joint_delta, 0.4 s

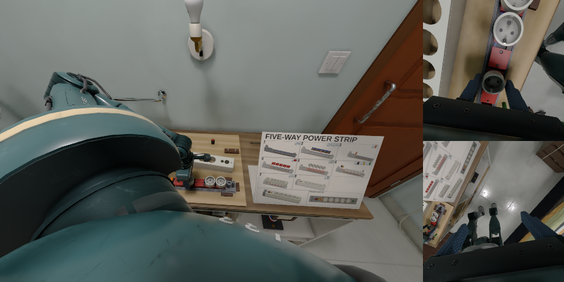R joints 134 48 -104 111 -57 98 -118, 367 -196 437, 0 0 -100, 0 -100 0, 110. L joints 45 91 -91 132 56 -57 5, 228 359 55, 1 0 -100, -72 -69 0, 51. Torso joints 450. Base. Head 47 45. Camera 85 60 601, 48 52 -70, 73 -68 0

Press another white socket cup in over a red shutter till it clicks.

L510518515520523481490500 B500500500
